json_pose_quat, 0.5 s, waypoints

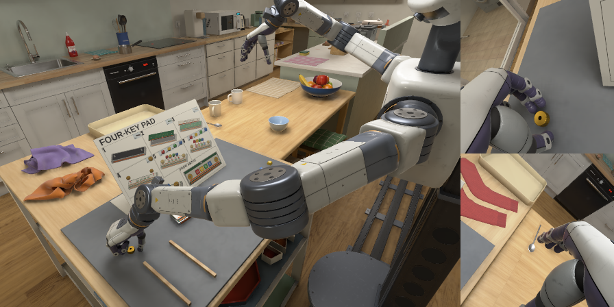R 615 -108 402, 0 0 -100, 100 0 0, 96, tips 15 -12 123, 21 106 124, 4 106 125, -13 107 122, -28 104 102. L 614 593 26, 0 0 -100, -83 -56 0, 32, tips 15 -23 124, 23 -70 126, 6 -70 125, -10 -40 66, -21 -39 60. Base. Camera 99 828 633, 49 -70 -53, -83 -56 -3
{"right": {"position": [0.615, -0.108, 0.402], "rotation": [0.000, 0.707, 0.707, 0.000], "gripper": 0.096, "thumb": [0.015, -0.012, 0.123], "index": [0.021, 0.106, 0.124], "middle": [0.004, 0.106, 0.125], "ring": [-0.013, 0.107, 0.122], "little": [-0.028, 0.104, 0.102]}, "left": {"position": [0.614, 0.593, 0.026], "rotation": [0.000, 0.884, -0.467, 0.000], "gripper": 0.032, "thumb": [0.015, -0.023, 0.124], "index": [0.023, -0.070, 0.126], "middle": [0.006, -0.070, 0.125], "ring": [-0.010, -0.040, 0.066], "little": [-0.021, -0.039, 0.060]}, "base": [0.000, 0.000, 0.000]}

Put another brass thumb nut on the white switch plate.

{"right": {"position": [0.616, -0.108, 0.401]}, "left": {"position": [0.614, 0.593, 0.025], "rotation": [0.002, 0.884, -0.467, -0.003], "gripper": 0.016, "thumb": [0.015, -0.031, 0.124], "index": [0.023, -0.062, 0.126], "middle": [0.006, -0.062, 0.125], "ring": [-0.010, -0.041, 0.066]}, "base": [0.000, 0.001, 0.000]}
